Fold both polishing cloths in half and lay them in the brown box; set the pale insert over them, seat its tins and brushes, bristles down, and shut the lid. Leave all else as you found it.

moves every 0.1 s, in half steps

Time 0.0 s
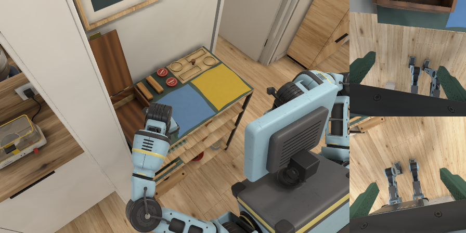C558 R594714369501600500587499549110e661683399 L485722356499600500587501549110e474692284

hold
R500494500e490512510 L500494500e495508506
R501482498e471524521 L501480498e491518515
R500468500e460524525 L500466500e490516520
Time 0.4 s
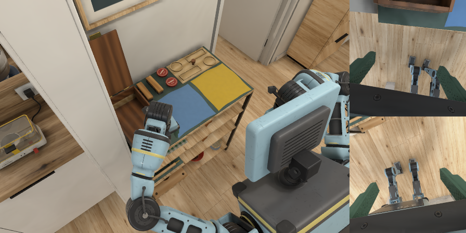C558 R594711369501600500587499550110e658686401 L485719356499600500587500550110e473694285

R500454500e459510516 L500454500502500501500e495500519
R501448498502500501500e474486505 L500448500e502478514
R501452498e492468497 L501452498e506464505
R500460500e501462493 L500458500e506460499
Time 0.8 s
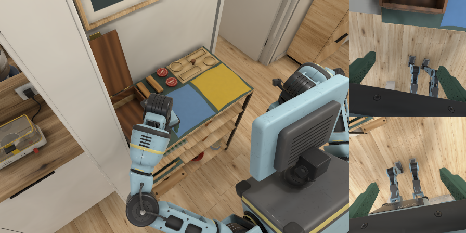C558 R594701368500600501587500549110e652684403 L485708356499600501587501550110e473690288

R500466500e502464494 L500464500e506464499
R500468500e504466495 L500468500e503466500
R499462502e502462494 L499466502e504464501
R499464502e504462495 L499466502e504462501
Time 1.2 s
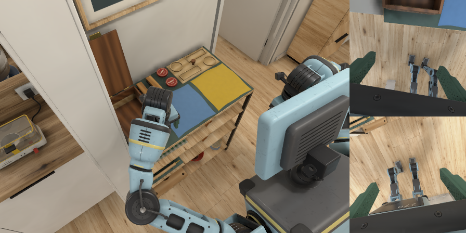C558 R594694369500600501587500550110e653675402 L485701356499600501587501550110e474682288

R499478502498500499500e504470498 L502480501498500499500e502468497
L500494503
L499502502
hold
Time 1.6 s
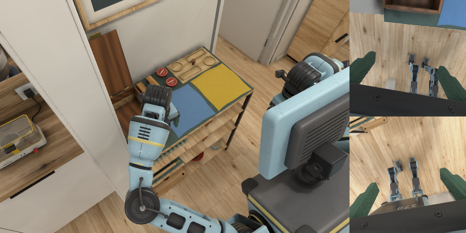C558 R594691369501600500587499550110e654672402 L485699356499600500587500550110e474678288

hold
hold
hold
B503497502
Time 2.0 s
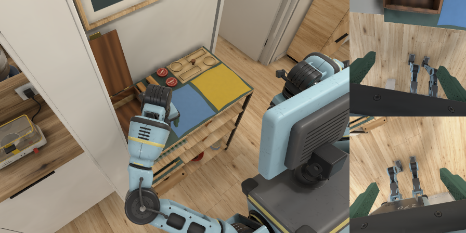C558 R594691369501600500587499550110e654672402 L485699356499600500587500550110e474678288

R500500500 B508492505
B513487508
B517482511
B521478514
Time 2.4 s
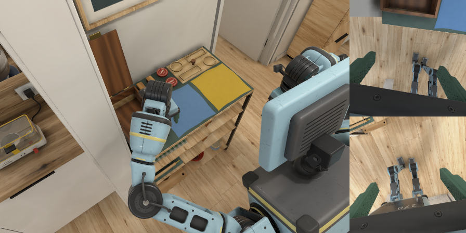C558 R594691377501600500585499552110e653672409 L485699361499600500585500552110e476678292

B525475517
B528472518
B531469520
B534466522
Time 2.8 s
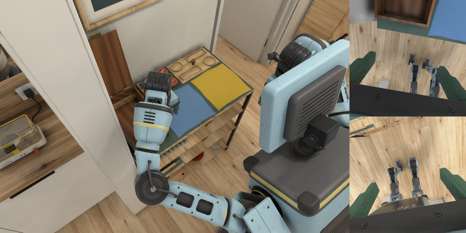C558 R593691393501600500582499557110e650672428 L486698371499600500582500557110e480678301

B535465523
B535464523
B535465523
B535465523
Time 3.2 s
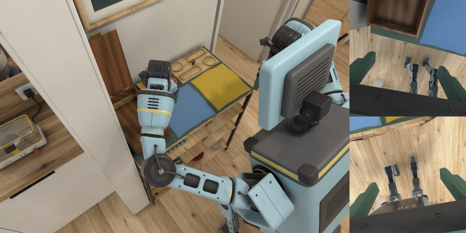C558 R591691413501600500578499563110e645672451 L485698383499600500578500563110e485678312

B535466522
B532468521
B530470519
B527472518
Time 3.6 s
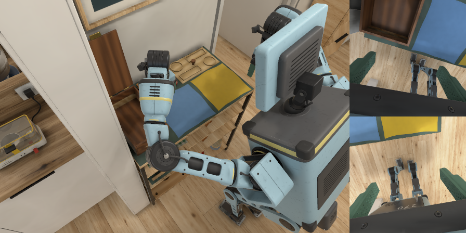C558 R588691430501600500574499567110e639672473 L484699394499600500574500567110e488678324

B523476515
B520480513
B516484510
B511489507
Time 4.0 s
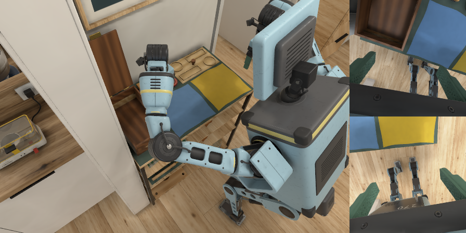C558 R585691441501600500571499570110e635672486 L483699401499600500571500570110e490678331

B506494504
hold
hold
hold
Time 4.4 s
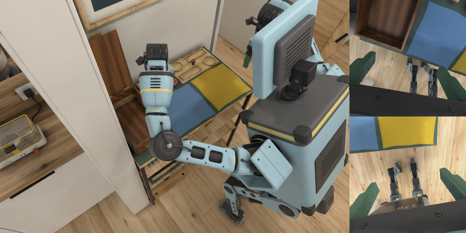C558 R585691441501600500571499570110e634672489 L483698401499600500571500570110e490678332

hold
hold
L514506508500500500496e503492500
L529514515500502500489e504488501
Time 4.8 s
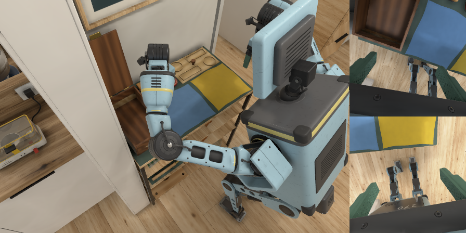C558 R585691441501600500571499570110e634672488 L484699401499600500571500570107e490677332

L543522523502502501500e504492505
L552526528502502501492
L559530531
R499502502500500500496 L565532533502502501492
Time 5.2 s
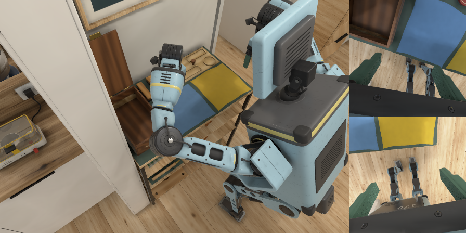C558 R585691441501600500571499570110e634672489 L497706408498600501572501569085e490677335

R491516511e509502505 L569534536
R484532523500502500491e521498506 L567534537503504500492
R475550539500504500500e531498509 L566534536
R466566550500504500491e531500509 L566532536500502500492
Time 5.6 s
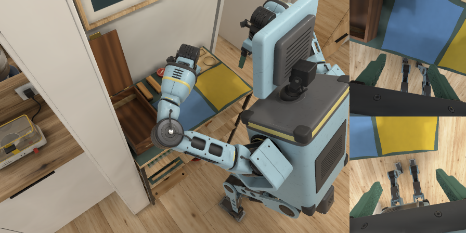C558 R580700448501600500573499569090e638672490 L512713416497600502574500568069e491678343

R461572556499504502500e520518513 L566532536502502501500
R460574558500504503490e505536516 L566534536502504501492
R460576558502504501500e493544515 L566534536
R460576558500504500491e496544515 L566534536503502500492
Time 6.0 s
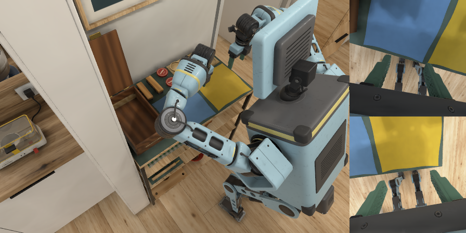C558 R572716460501600500574499567071e639678493 L526720425497600503575501566053e494678353

R461576556499504502500 L566534536503502500500
R461574556500504503491 L567534534502504501493
R460576558502504501500 L567534534e527498554
R460576558502506501490 L566536536502502501495
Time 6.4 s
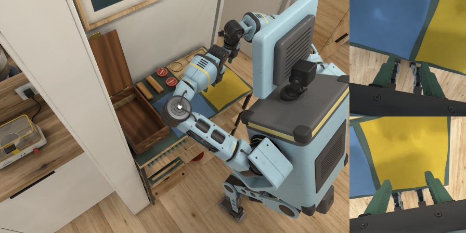C558 R563733473501600500577500564053e637688495 L541728433496600504576500564039e499679365

R460576558 L564538535502502501500
R460576558502504501492 L564540535502504501497
R460576555500504500500 L563542534
R462574552499504502495 L561544532503502500500
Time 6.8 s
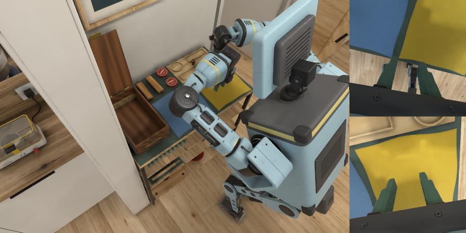C558 R555750485501600499579500562037e632697495 L555737440495600505578501563036e506681378

R470574542502504501500 L560548534503502500500
R475572532e481530495 L558548533502502501500e539518551
R485562519e488524496 L558550530502504501500e543516546
R494548508 L555550530
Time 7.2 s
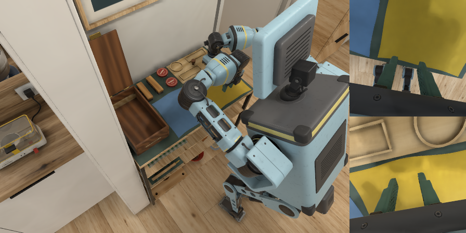C558 R551765491501600500580499561037e628704494 L568748447494600506579501561036e515686389

R496526502 L552552528503502500500
R498508499499502502500 L544554524
R500500500 L536552518502502501500
L527550514502502501500
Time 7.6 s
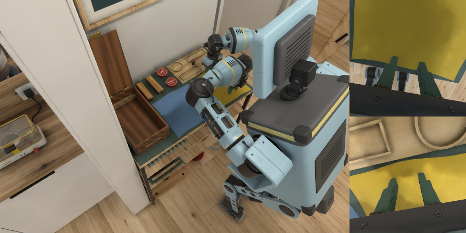C558 R551767491500600500580500560037e628706494 L576758452494600507580500560036e523692397

L518544509
L506536505
L502522501
hold
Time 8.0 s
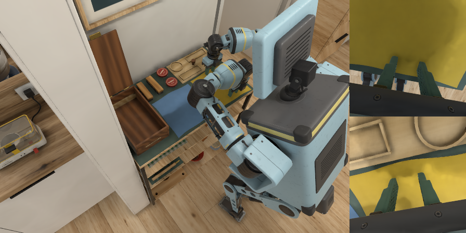C558 R551767491500600500580500560037e628706494 L579766453494600508580500560036e525697399

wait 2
L500500500
R501508498 L500506500
R504514498 L502512501
R506518499501500498500 L502516501
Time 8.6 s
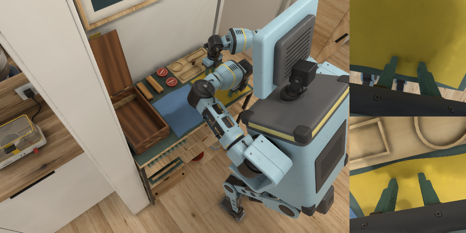C558 R551768491500600500580500560037e628707494 L579767453494600508580500560036e525698399

R506518499 L502516501
R501514498 L500512500
R500508500 L500508500
R500508500500498500497
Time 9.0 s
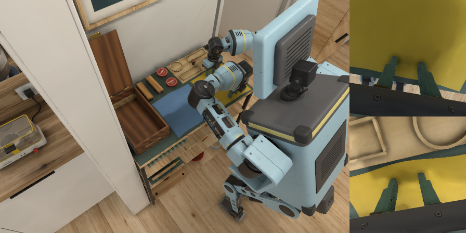C558 R552771491500600500580499560037e628708494 L579769453494599508580500560036e525699399

R500508500500498500496 L500506500
hold
hold
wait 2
R501508498500500500490 L499506502500500500490
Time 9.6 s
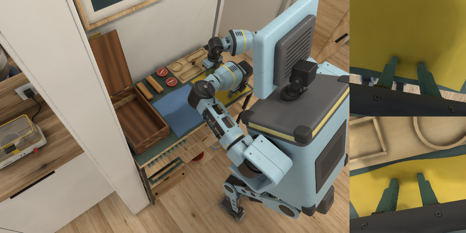C558 R552771491500600501580499560027e628708494 L579769453494599508580500560036e525699399

R501508498500500500490 L499506502500500500490
R501508498500500500490 L499506502500500500490
R501508498500500500490 L499506502500500500490
R503508500498500499492 L499506502500500500490
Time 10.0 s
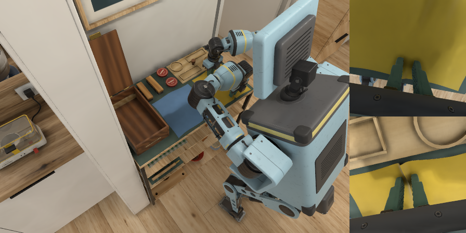C558 R552771491500600501580499560015e629708494 L579769454494599508580500560018e525699399

R502508501498500499492 L499506502500500500491
R500508500500500500495 L499506502500500500492
L500506500500500500495
hold
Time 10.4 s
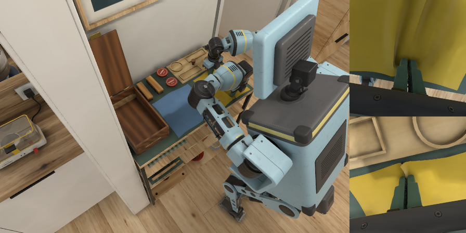C558 R552771491500600501580499560002e629708494 L579769454494599508580500560002e525699399

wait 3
R500504500 L500502500
R500500500 L500498500
R500492500 L500488500
R500484500 L500482500
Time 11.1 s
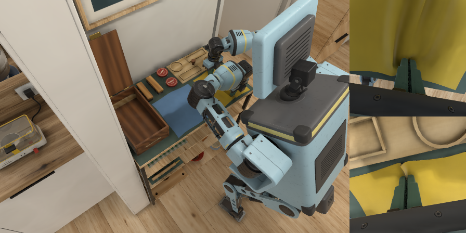C558 R552770491500600501580499560002e629707494 L579768454494599508580500560002e525699399

R500486500 L501486498
R498494499
L500500500
hold
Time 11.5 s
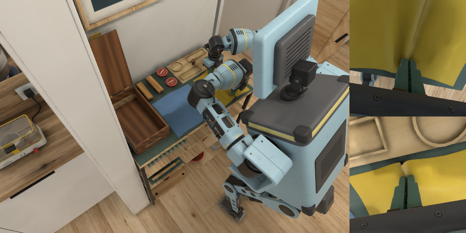C558 R552768491500600501580499560002e629706494 L579766454494599508580500560002e525698399

hold
R500480500 L500480500
R500458500 L500458500
R500436500 L500438500
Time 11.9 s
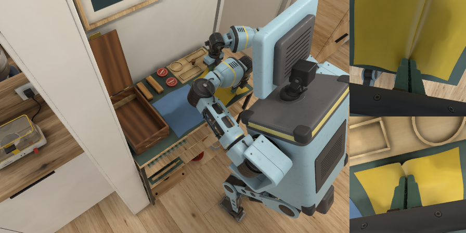C558 R552762491500600501580499560002e629704494 L579760454494599508580500560002e525696399

R500426500e498482499 L501426498e501458493
R500418500e501460498 L500420500e502454494
R502420501500502500500e502448497 L497420500500502500500e503458492
R503418510500510503500 L490420500499510502500e500458487
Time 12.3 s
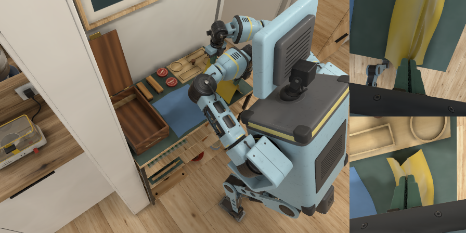C558 R552744491499600501581500559002e629696494 L578742454494599509581500559002e525686397

R503424515499516504500 L483422499498518503500
R507438523501524506500 L473440502496524505500
R509456527499532507500 L465460503498530506500
R512470530499534507500 L462472506498534506500
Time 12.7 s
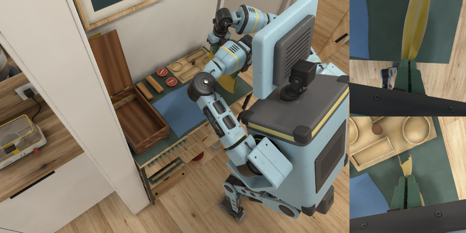C558 R554732495495600501589503545002e632690494 L573731454492599508590503544002e524680394

R512478530499534507500 L459478506498534506500
R512480527502534507500 L460482509498534506500
R513480523502532507500 L463482509499532507500
R511484516501526506500 L469486507499526504500
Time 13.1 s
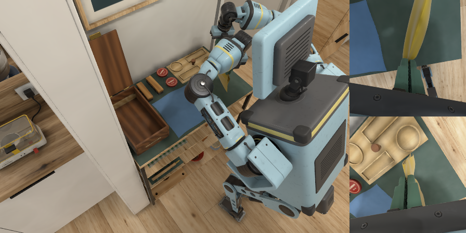C558 R557727502490599504598509518002e637688495 L564726456489599509598509518002e521680392

R507490511500518503500 L478490506500518503500
R502494507502508501500 L488496503
R500498503502502501500
L500500500499500502500
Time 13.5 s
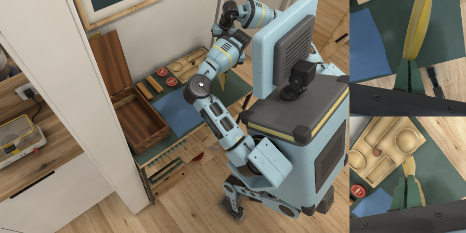C558 R557726503489599505599510513002e638688495 L561725456489599510599510512002e520680391

hold
hold
hold
B501501503
